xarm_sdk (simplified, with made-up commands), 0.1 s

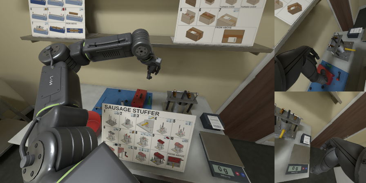R 508 -212 425, 0 0 -100, 100 1 0, 42, tips 13 2 105, 13 77 105, 5 37 62, -8 34 55, -18 33 50. L 490 275 466, 0 0 -100, -100 0 0, 22, tips 13 -15 91, 14 -63 91, 6 -36 62, -8 -34 55, -18 -33 50. Base. Head 41 40. Camera 111 63 729, 58 49 -65, 65 -76 1
right.set_servo_cartesian([508.0, -212.1, 424.7, 179.9, 0.2, 90.5])
right.set_gripper_position(446)
right.move_thumb(12.7, 1.9, 104.8)
right.move_index(12.8, 76.6, 105.3)
right.move_middle(4.9, 37.0, 61.9)
right.move_ring(-8.4, 33.7, 55.1)
right.move_little(-18.0, 32.8, 49.9)
left.set_servo_cartesian([490.2, 274.6, 465.5, 179.9, -0.2, -89.9])
left.set_gripper_position(233)
left.move_thumb(13.2, -15.0, 90.5)
left.move_index(13.8, -63.2, 91.2)
left.move_middle(5.6, -36.2, 62.4)
left.move_ring(-8.5, -33.6, 55.5)
left.move_little(-18.3, -33.1, 49.8)
base.move(0.0, 0.0, 0.0)
head.move(40.5, 40.5)

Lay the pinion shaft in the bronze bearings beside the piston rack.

right.set_servo_cartesian([514.6, -221.1, 420.1, 180.3, -0.2, 90.5])
right.set_gripper_position(448)
right.move_thumb(12.8, 1.3, 104.7)
right.move_index(12.8, 76.4, 105.3)
right.move_middle(4.9, 37.0, 62.0)
right.move_ring(-8.5, 34.3, 54.5)
right.move_little(-17.4, 32.8, 49.0)
left.set_servo_cartesian([497.1, 265.1, 464.9, 179.5, 0.3, -89.9])
left.set_gripper_position(238)
left.move_thumb(13.3, -14.2, 90.8)
left.move_index(13.9, -63.7, 91.1)
left.move_middle(5.2, -36.6, 63.0)
left.move_ring(-8.5, -33.6, 55.2)
left.move_little(-18.2, -33.1, 49.9)
base.move(-6.6, 14.2, 0.9)
head.move(40.4, 40.4)
